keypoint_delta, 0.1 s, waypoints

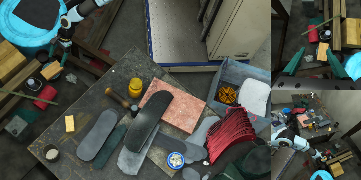R -278 1703 861, -32 87 -38, -74 2 67, 66. Camera 1938, 6 92 38, 100 -6 0

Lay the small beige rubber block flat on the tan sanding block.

R517448464510487486504490463
